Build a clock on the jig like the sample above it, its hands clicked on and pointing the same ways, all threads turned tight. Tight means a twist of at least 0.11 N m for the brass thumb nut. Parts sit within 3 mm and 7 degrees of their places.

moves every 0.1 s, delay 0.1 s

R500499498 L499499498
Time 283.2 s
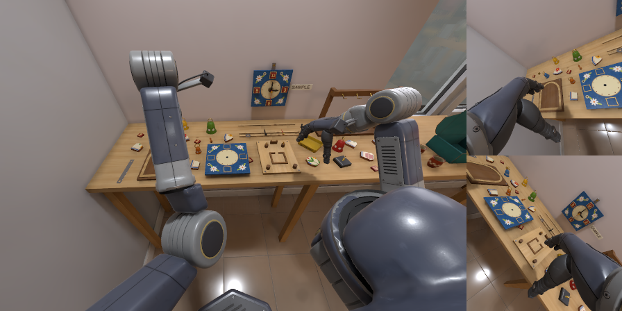C545 R566596355500600500455500589096t515488623i521606624m504606625r487607622l472604602e601602287 L458579356500600500545500411096t515512623i521394624m504394625r487393622l472396602e484582280 E473545

R499496498 L500496498
R499489499e500490501 L500489498e500490500
R500481499e499482500 L499482499e500482500
R500477498e500478500 L499477498e500477500
R499477498e501478501 L499477498e500478501
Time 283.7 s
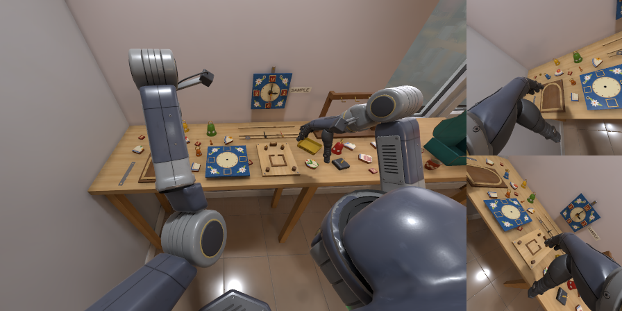C545 R566595355500600500455500589096t515488623i521606624m504606625r487607622l472604602e602601288 L458578356500600500545500411096t515512623i521394624m504394625r487393622l472396602e484582280 E473545

R499479499e500480501 L500479498e499480501
R500485499e498485499 L500486499e500485499
hold
L499499498
hold
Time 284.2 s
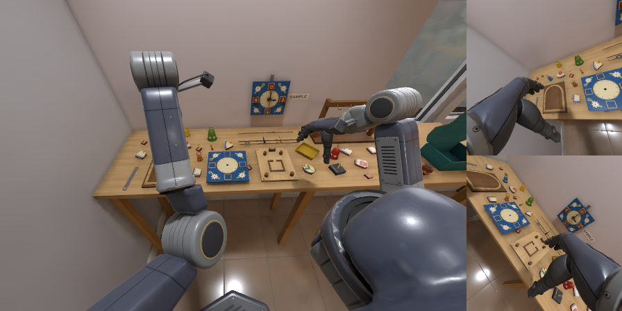C545 R566596355500600500455500589096t515488623i521606624m504606625r487607622l472604602e601602287 L458579356500600500545500411096t515512623i521394624m504394625r487393622l472396602e484582280 E473545

hold
hold
B499498500
B495490500
B490478500
B487471500
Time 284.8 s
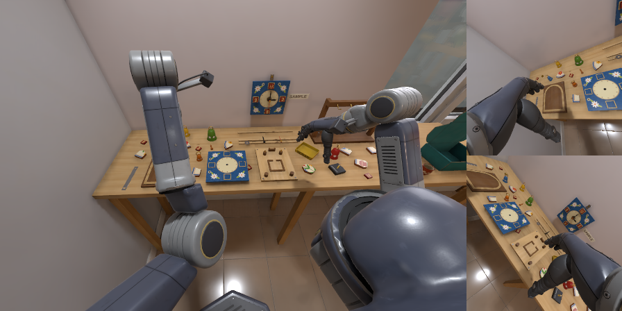C545 R567595355500600500455500589096t515488623i521606624m504606625r487607622l472604602e603602287 L458579356500600500545500411096t515512623i521394624m504394625r487393622l472396602e485582280 E473545

B489475500
B494486500
hold
hold
hold
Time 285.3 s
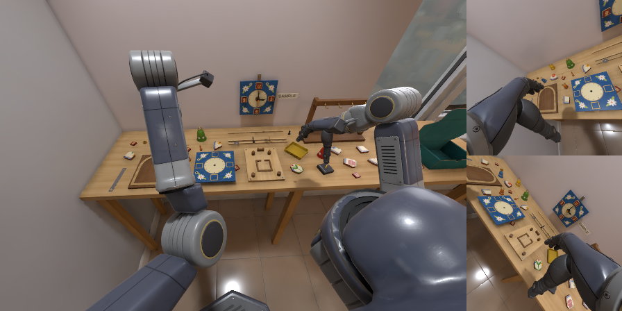C545 R565596355499600500455500589096t515488623i521606624m504606625r487607622l472604602e598602287 L457578356499600500545500411096t515512623i521394624m504394625r487393622l472396602e480582280 E473545

hold
hold
hold
hold
hold
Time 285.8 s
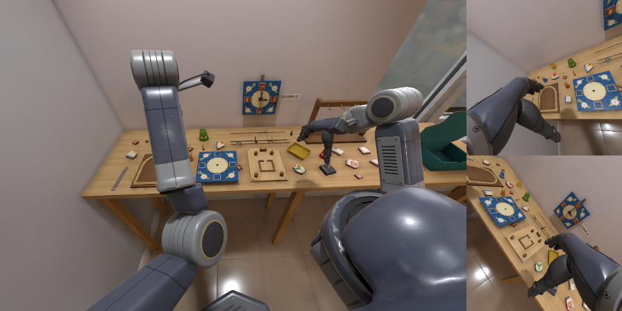C545 R566596355500600500455500589096t515488623i521606624m504606625r487607622l472604602e601602287 L458579356500600500545500411096t515512623i521394624m504394625r487393622l472396602e483582280 E473545

hold
hold
L501499498i499500500m500504500
Li498500500m500524497r500516501l500505502
Li496500500m501551480r500544493l502529507
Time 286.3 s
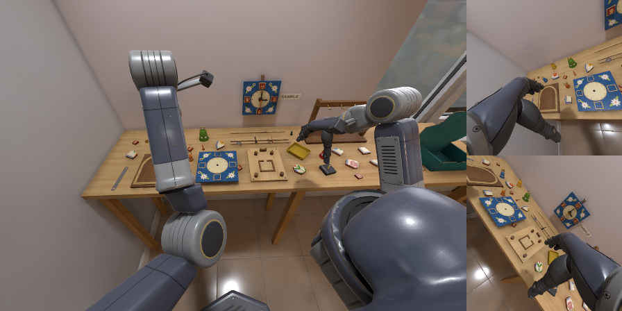C545 R566595355500600500455500589096t515488623i521606624m504606625r487607622l472604602e602602287 L458579356500600500545500411096t515512623i521394624m504394625r487393622l472396602e484582280 E473545

Li495500500m502555456r502562465l506558491
Lm502535456r503549448l507559463
Lm501513473r502521456l505534455
Lr501504480l501507468
Lm500501495l500499487
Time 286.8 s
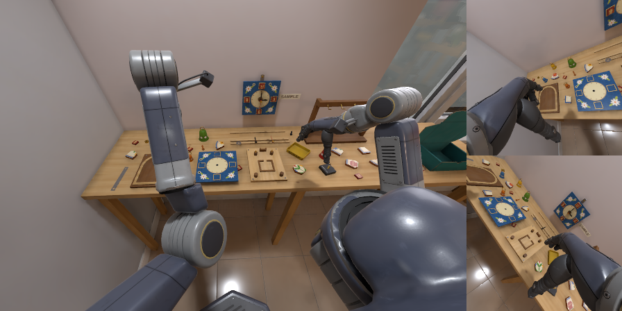C545 R566595355500600500455500589096t515488623i521606624m504606625r487607622l472604602e601602287 L458579356500600500545500411071t515512623i515396624m506456579r490460571l479462568e484582280 E473545

Lr500500498
Lr500500496l500500497
L498500499501501501500r500500498l500500498
L496501501501502502500r500500498
L494503502502502504500e491508502
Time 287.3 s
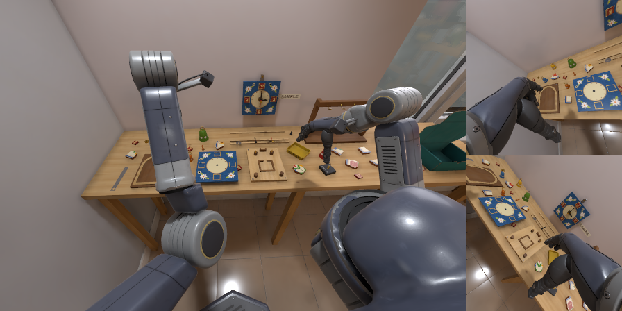C545 R566595355500600500455500589096t515488623i521606624m504606625r487607622l472604602e601602287 L458579357499600500544501410071t515512623i515396624m506456575r490460567l478461560e483583280 E473545

L493504503502503505500e487513502
L491506503503505506500e486515501
L490507504503506508500e484517500
L491510504503508509500e481519500
L492513505503509509500e479522498
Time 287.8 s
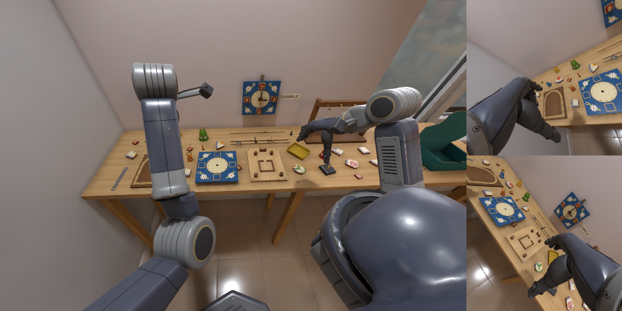C545 R566596355500600500455500589096t515488623i521606624m504606625r487607622l472604602e601602287 L453582360487599505536510407071t515512623i515396624m506456575r490460567l479461560e475592280 E473545

L493516504502511510500e477524496
L494520503501512511500e474525493
L496525502501514511500e472527490
L498529500500515511500e470527488
L498533497499516510500e467527485
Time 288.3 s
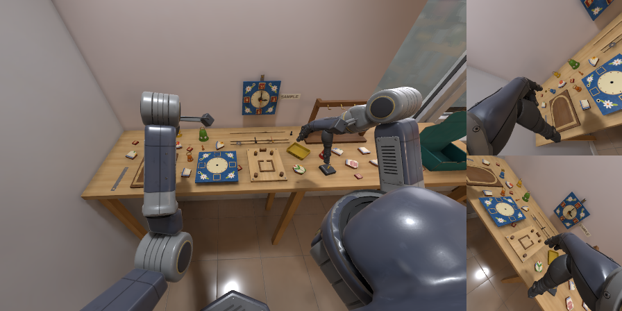C545 R566596355500600500455500589096t515488623i521606624m504606625r487607622l472604602e601602287 L450594362469594513510517402071t515512623i515396624m506456575r490460567l479461560e461606276 E473545

L495535494498516507500e464525483
L489534491498513504500e462522482
L480527489499509501500e462517483
L472518488499505498500e463511485
L465511487500500496500e464506486
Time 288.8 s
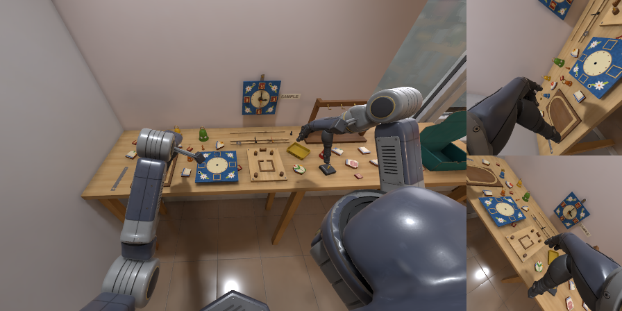C545 R566595355500600500455500589096t515488623i521606624m504606625r487607622l472604602e601602287 L445609360463591518487514402071t515512623i515396624m506456575r490460567l478461560e444616268 E473545

L460505486500497494500e464503486
L457502485500496494500e465501485
L457502482501495494500e466501483
L458503479501495494500e467501479
L460504476500495493500e469500477
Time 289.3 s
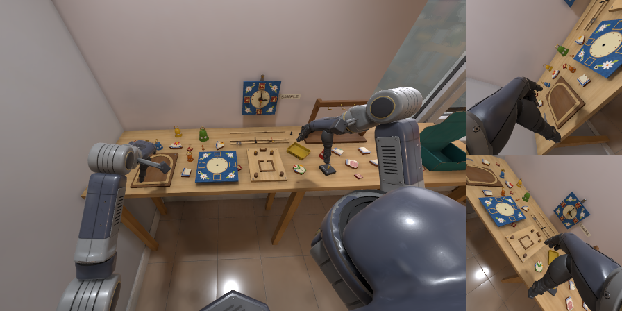C545 R566595355500600500455500589096t515488623i521606624m504606625r487607622l472604602e602602287 L422614351472594517493516402071t515512623i515396624m506456575r490460567l479461560e421618256 E473545

L463504474499495493500e471500475
L466505471499495493500e474500473
L469506470499496492500e476500470
L472507468499496492500e479500468
L476507467499495492500e483501468
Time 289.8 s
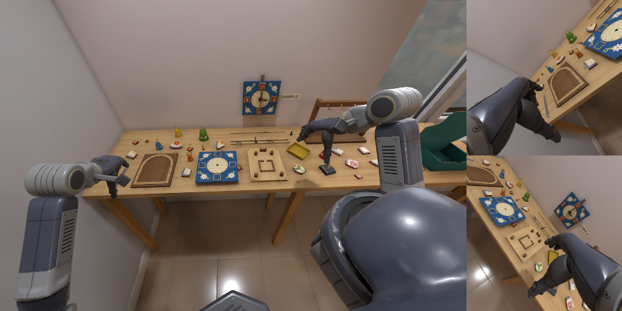C545 R567596355500600500455500589096t515488623i521606624m504606625r487607622l472604602e602602287 L403617336484598514504515401071t515512623i515396624m506456575r490460567l479461560e408619240 E473545

L479507467499495492500e486501468
L482508467499496491500e488500467
L486508467499496491500e491500467
L489507468499496491500e494500469
L492506469499497491500e497499470
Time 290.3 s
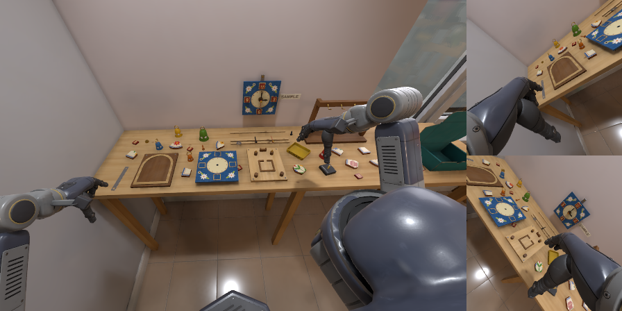C545 R567595355500600500455500589096t515488623i521606624m504606625r487607622l472604602e602602288 L395621320497599513514513402071t515512623i515396624m506456575r490460567l478461560e403619226 E473545

L495505471499497491500e499499471
L497505472500496491500e501500473
L499504474500497492500e502500475
L500503476500497492500e503499478
L501502478500497492500e504499480
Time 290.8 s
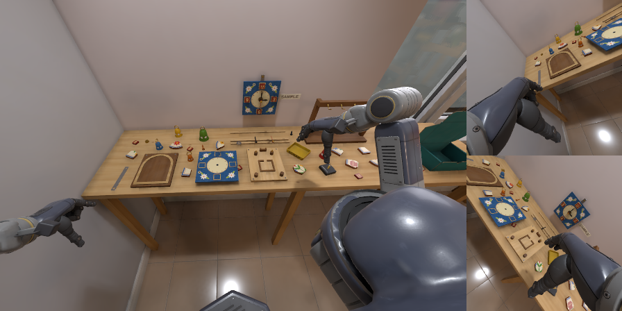C545 R567595355500600500455500589096t515488623i521606624m504606625r487607622l472604602e602602288 L393624304514598513522509403071t515512623i515396624m506456575r490460567l479461560e404620207 E473545

L502502480500498493500e504499482
L503502483500498493500e504499484
L503501485500498494500e505499486
L503500487500498495500e505500488
L503500489501498496500e504500490
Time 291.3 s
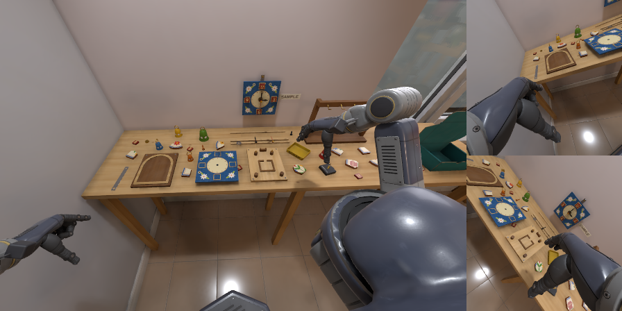C545 R567595355500600500455500589096t515488623i521606624m504606625r487607622l472604602e602602288 L395626294526596514528507404071t515512623i515396624m506456575r490460567l478461560e408620198 E473545

L502500492501499497500e503500492
L502500494500500497500e501499495
L501500495500500498500e501499497
hold
hold
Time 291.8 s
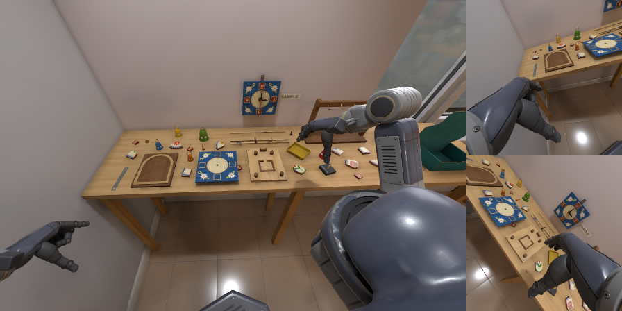C545 R567595355500600500455500589096t515488623i521606624m504606625r487607622l472604602e602602288 L396626291530594515530506405071t515512623i515396624m506456575r490460567l478461560e409620196 E473545

hold
hold
hold
L500499498
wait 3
Rm500499500
Ri498500500m500488501r500494501l500499500
Ri496500500m500457488r500467498l502482507
